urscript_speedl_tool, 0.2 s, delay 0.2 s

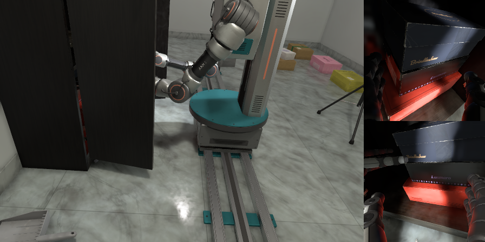R -339 531 1400, -89 29 -36, -33 14 93, 126, tips 0 -76 145, 23 74 147, 0 74 147, -23 74 146. L -474 528 1251, -75 27 60, 57 -19 80, 126, tips 0 76 145, 23 -74 147, 0 -74 147, -23 -73 147. Base. Camera 879, 4 51 86, 100 -7 0

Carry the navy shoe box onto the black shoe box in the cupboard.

speedl(in_tool([0.000, 0.000, 0.000, 0.00, 0.00, 0.00]), a=5) # right
rq_move(0) # right
set_thumb([0.000, 0.000, 0.000]) # right
set_index([0.000, 0.000, 0.000]) # right
set_middle([0.000, 0.000, 0.000]) # right
set_ring([0.000, 0.000, 0.000]) # right
speedl(in_tool([-0.064, 0.058, -0.189, -0.03, -0.04, 0.03]), a=5) # left
rq_move(0) # left
set_thumb([0.000, 0.000, 0.000]) # left
set_index([0.000, 0.000, 0.000]) # left
set_middle([0.000, 0.000, 0.000]) # left
set_ring([0.000, 0.000, 0.000]) # left
set_base([0.000, 0.000, 0.00])
